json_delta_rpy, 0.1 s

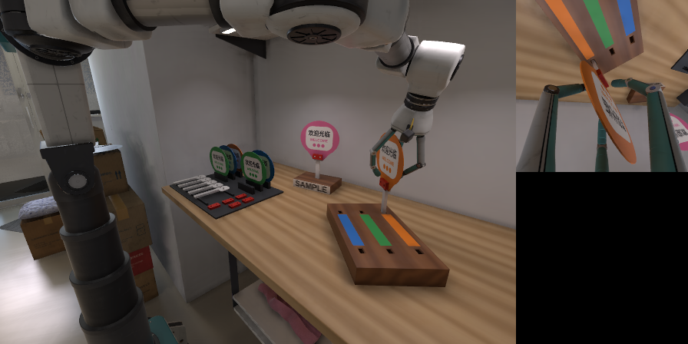R 671 -474 987, 28 30 -91, 20 91 36, 32, tips 0 -20 199, 24 14 200, -17 9 199. Base. Camera -16 -716 1209, 61 73 -31, 75 -66 -4

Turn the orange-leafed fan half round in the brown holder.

{"arm": {"position": {"x": 0.2, "y": 0.7, "z": 9.6}, "rotation": {"roll": -3.3, "pitch": 3.3, "yaw": -0.4}, "grip": 0.11, "thumb": {"thumb_x": 0.0, "thumb_y": 2.1, "thumb_z": -0.2}, "index": {"index_x": -1.3, "index_y": -1.0, "index_z": 0.0}, "middle": {"middle_x": 2.9, "middle_y": -1.2, "middle_z": 0.0}}}
